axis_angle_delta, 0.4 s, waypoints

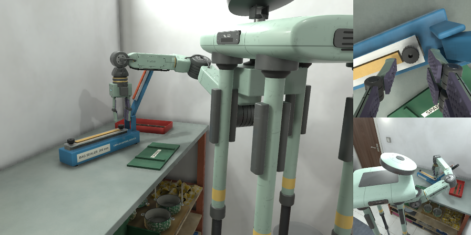R 552 395 133, 0 0 -100, 24 -97 0, 40. Base. Camera -693 552 436, 92 -30 -24, -31 -95 1

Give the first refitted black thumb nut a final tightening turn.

position: -4.5 -5.5 3.8; rotation: -0.20 0.21 0.96 0.3; gripper: 8.0
